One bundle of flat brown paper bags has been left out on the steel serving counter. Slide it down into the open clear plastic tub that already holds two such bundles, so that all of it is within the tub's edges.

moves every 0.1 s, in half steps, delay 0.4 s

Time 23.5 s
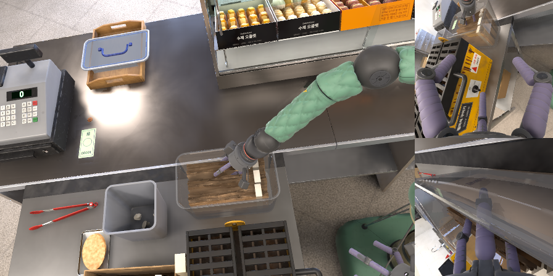C560 R471769366438578497565554554055e574664379 L559732286440549563578520560102e629622230

R550374501500500500518
R572372503
R588384504500500500522
R594402506
R588422504500500498512
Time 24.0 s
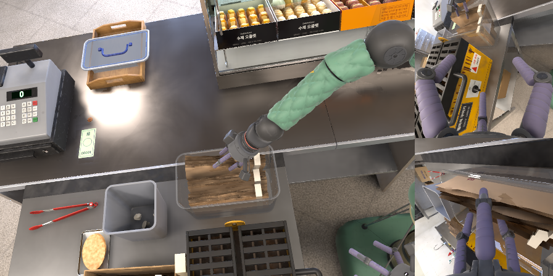C560 R474750366438578497565554554058e577648381 L559732286440549563578520560102e628622230

R572442503
R552462501
hold
R516490501
hold
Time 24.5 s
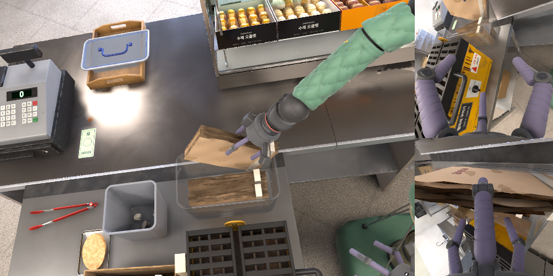C560 R488731367438578496565554554091e593628384 L559732285440549563578520560102e628622230

R504496500
hold
R502498500500502502506
R502502506497508508500
R499506514495514514508
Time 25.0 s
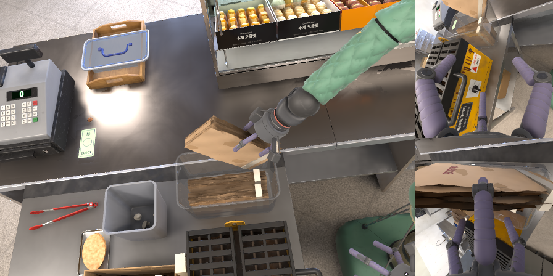C560 R494726367438579496565553554092e598623385 L559732286440549563578520560102e628623230

R495512520493518518500e523546491
R491520519495516522500e521562487
R487526515494514524487
R483532515497510520500
R481534513497506516460
R487526511499502510460
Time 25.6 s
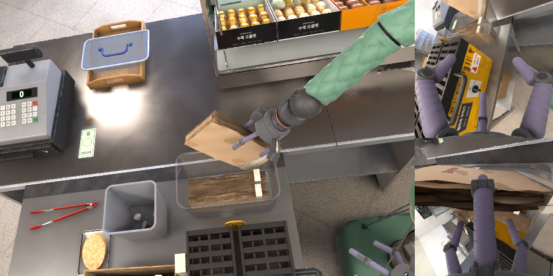C560 R494727368434575499565558549100e601627384 L559732285440549563578520560102e628622230

R494516506500502506460
R498502504500500504460
R502498502500500502467
hold
R502498500
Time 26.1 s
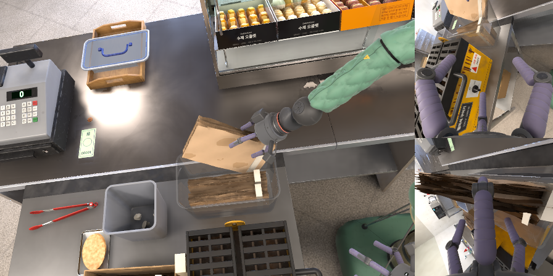C560 R490734371426567501561566544086e605640381 L559732285440549563578520560102e628622230

hold
hold
hold
hold
hold
